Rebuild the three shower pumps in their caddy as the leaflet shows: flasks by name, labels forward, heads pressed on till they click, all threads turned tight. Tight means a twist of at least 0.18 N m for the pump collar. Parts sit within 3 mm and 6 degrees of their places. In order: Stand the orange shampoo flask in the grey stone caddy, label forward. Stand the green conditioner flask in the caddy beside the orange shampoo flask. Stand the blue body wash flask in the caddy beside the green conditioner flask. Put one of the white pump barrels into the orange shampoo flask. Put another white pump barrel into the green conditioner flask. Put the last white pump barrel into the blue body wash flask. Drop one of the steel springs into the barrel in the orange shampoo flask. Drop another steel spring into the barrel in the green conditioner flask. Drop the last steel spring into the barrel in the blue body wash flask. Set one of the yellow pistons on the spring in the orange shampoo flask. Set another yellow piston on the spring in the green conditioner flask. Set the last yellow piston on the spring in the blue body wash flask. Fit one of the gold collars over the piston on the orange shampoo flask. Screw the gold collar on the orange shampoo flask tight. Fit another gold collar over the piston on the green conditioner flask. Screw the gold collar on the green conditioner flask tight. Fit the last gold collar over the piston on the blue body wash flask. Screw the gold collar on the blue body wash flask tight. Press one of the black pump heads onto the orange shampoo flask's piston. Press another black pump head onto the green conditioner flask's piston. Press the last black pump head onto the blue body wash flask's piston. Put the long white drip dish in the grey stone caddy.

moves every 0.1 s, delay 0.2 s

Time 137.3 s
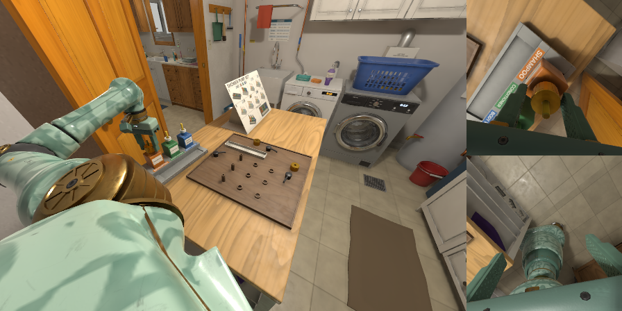C540 R589560255501600500557500418110e604509184 L417594374500600500400500506047e393554307 E555539

L500500500501442500500e498482498
L499499499501442501500
L499499499500443500500e499481498
L499499500500443500500
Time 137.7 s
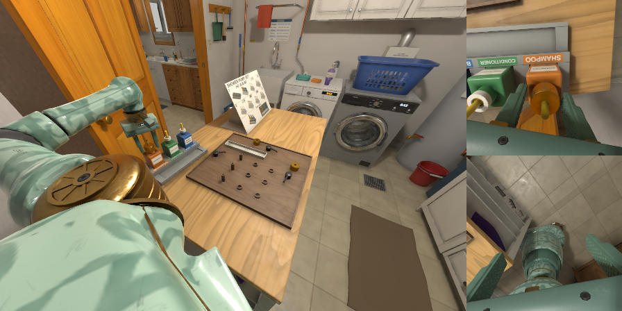C540 R589560255501600500557500418110e603509184 L417593374500600500428500430047e391545307 E555539

L500499500501442500500e501482501
L500499500501442500500
L500499499501442500500e502482500
L499499499500443500500
